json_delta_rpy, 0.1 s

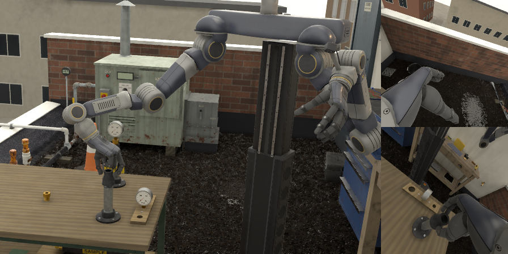R 500 -327 180, 0 0 -100, -56 83 0, 38, tips 15 20 124, 24 73 125, 6 73 125, -10 40 66, -21 39 60. L 422 344 488, 51 -56 -66, -60 -78 20, 96, tips 15 12 123, 21 -106 124, 4 -106 125, -13 -107 122, -28 -104 102. Base. Camera 1568 770 803, -78 -55 -28, -59 81 5

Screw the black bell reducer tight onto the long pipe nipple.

{"right": {"rotation": {"roll": 0.0, "pitch": 0.1, "yaw": 6.0}, "grip": 0.39}, "left": {"position": {"x": 0.1, "y": 0.5, "z": -0.2}}}
